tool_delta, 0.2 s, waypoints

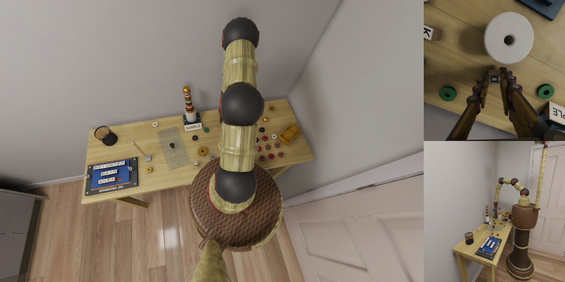R 88 1028 630, 0 100 -1, -77 -1 -63, 21. Camera 1071, 0 90 43, 100 0 0

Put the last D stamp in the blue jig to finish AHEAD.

R499500493500500500492
